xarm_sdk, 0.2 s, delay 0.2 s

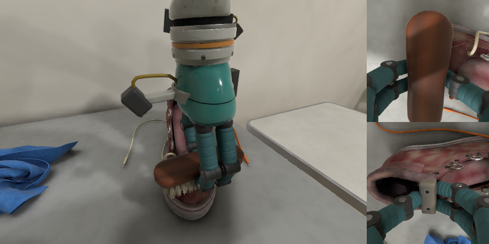R 508 -82 949, 15 13 -98, -99 6 -14, 12, tips 0 -14 145, 12 15 146, -12 15 146. L 360 -80 886, 0 -5 -100, 99 12 0, 27, tips 0 22 144, 12 -22 146, -12 -22 145. Base. Head -12 30. Camera 196 -19 1059, 85 -18 -50, -21 -98 0
right.set_servo_cartesian([507.7, -82.3, 948.7, -171.7, 7.6, -92.2])
right.set_gripper_position(78)
right.move_thumb(0.0, -14.0, 144.8)
right.move_index(11.5, 14.9, 145.7)
right.move_middle(-11.5, 14.5, 145.6)
left.set_servo_cartesian([360.0, -79.9, 885.8, -179.8, 2.7, 97.0])
left.set_gripper_position(181)
left.move_thumb(0.0, 21.6, 144.3)
left.move_index(11.5, -22.3, 145.6)
left.move_middle(-11.5, -22.3, 145.1)
base.move(0.0, 0.0, 0.0)
head.move(-12.0, 30.1)

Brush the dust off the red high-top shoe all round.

right.set_servo_cartesian([507.8, -82.2, 948.4, -171.5, 7.5, -92.1])
right.set_gripper_position(0)
right.move_thumb(0.0, 17.5, 125.2)
right.move_index(11.5, -10.0, 133.6)
right.move_middle(-11.5, -10.1, 134.0)
left.set_servo_cartesian([358.4, -62.3, 883.6, -179.6, 2.8, 97.0])
left.set_gripper_position(81)
left.move_thumb(0.0, -8.1, 130.4)
left.move_index(11.5, 3.9, 134.9)
left.move_middle(-11.5, 3.9, 133.6)
base.move(-0.1, 0.0, 0.0)
